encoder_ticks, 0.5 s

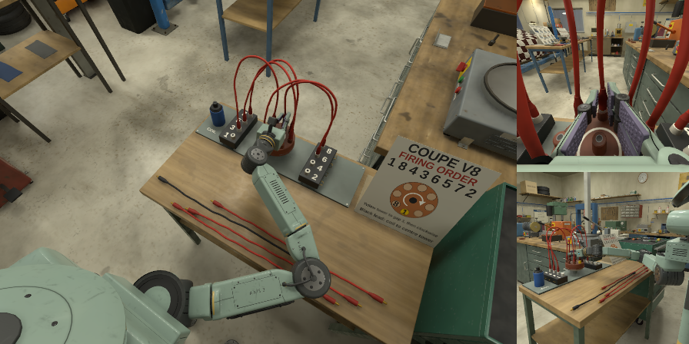R joints 54 89 -80 115 -156 59 71, 907 50 152, 97 10 -20, 10 -99 0, 14. Torso joints 519. Base. Camera 320 -214 851, 42 27 -86, 53 -85 -1
2657,3065,1142,3354,271,2725,2856,14,519,0,0,2048

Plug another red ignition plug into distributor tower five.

2658,3066,1128,3354,266,2721,2867,0,517,0,0,2048
